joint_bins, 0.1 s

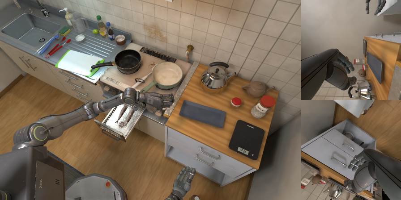R joints 26 -5 82 33 -54 140, 792 -18 168, 74 65 17, 13 11 -98, 40, tips 18 27 148, 25 84 149, 5 85 149, -15 85 145, -33 88 130. L joints 23 37 103 47 -42 -62, 780 395 326, 86 24 -45, -40 86 -31, 19, tips 17 -37 148, 25 -74 149, 5 -75 148, -15 -75 145, -33 -78 130. Torso joints 672. Camera 558 -177 1331, 9 52 -85, 96 -27 -6

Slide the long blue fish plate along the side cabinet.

128 128 128 128 128 128 89 128 128 128 128 128 128 128 128 128 128 128 128 128 128 128 139 123 113 129 116 124 43 128 128 128 128 128 128 128 128 128 128 128 128 128 128 128 128
